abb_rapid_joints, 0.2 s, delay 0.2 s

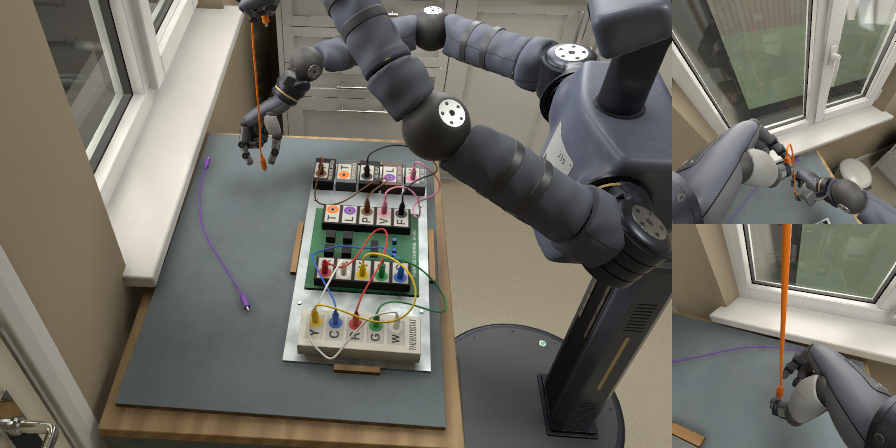R joints 85 42 -86 78 88 -46 47, 683 -156 100, -7 52 -85, 100 -1 -9, 18, tips 15 24 124, 15 71 126, 7 43 74, -10 40 66, -22 39 60. L joints 117 -7 -66 38 79 -78 58, 642 -131 459, 0 -51 -86, -100 1 0, 0, tips 14 -40 125, 15 -61 127, 7 -45 63, -10 -43 56, -22 -42 51. Torso joints 625. Base. Camera 445 889 977, 5 -70 -71, -100 -8 1
T_ROB_R: MoveAbsJ [84.7,42.2,-86.3,77.6,87.8,-46.4,47.2], vmax, fine, tool0;
T_ROB_R: g_MoveTo 18.2;
T_ROB_R: Set_thumb [15.1,23.7,123.9];
T_ROB_R: Set_index [15.2,70.6,125.6];
T_ROB_R: Set_middle [6.6,43.2,74.0];
T_ROB_R: Set_ring [-10.0,40.2,65.8];
T_ROB_R: Set_little [-21.5,39.3,59.6];
T_ROB_L: MoveAbsJ [116.5,-6.5,-65.7,37.8,79.5,-78.0,58.0], vmax, fine, tool0;
T_ROB_L: g_MoveTo 0.0;
T_ROB_L: Set_thumb [14.3,-39.8,124.8];
T_ROB_L: Set_index [15.1,-61.3,127.0];
T_ROB_L: Set_middle [6.6,-44.7,63.1];
T_ROB_L: Set_ring [-10.1,-43.3,55.7];
T_ROB_L: Set_little [-22.4,-42.0,50.7];
Set_torso [625.1];
Set_base [0.0,0.0,0.0];

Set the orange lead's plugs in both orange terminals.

T_ROB_R: MoveAbsJ [84.6,42.8,-86.3,78.4,87.5,-46.3,47.6], vmax, fine, tool0;
T_ROB_R: g_MoveTo 10.7;
T_ROB_R: Set_thumb [15.2,29.0,123.9];
T_ROB_R: Set_index [15.2,65.2,125.4];
T_ROB_R: Set_middle [5.6,43.2,74.0];
T_ROB_R: Set_ring [-10.0,40.2,66.8];
T_ROB_R: Set_little [-20.5,39.3,59.6];
T_ROB_L: Set_thumb [15.7,-53.0,120.5];
T_ROB_L: Set_index [17.9,-47.5,122.7];
T_ROB_L: Set_middle [6.6,-44.7,63.6];
T_ROB_L: Set_ring [-10.2,-43.4,55.6];
T_ROB_L: Set_little [-22.1,-42.0,50.5];
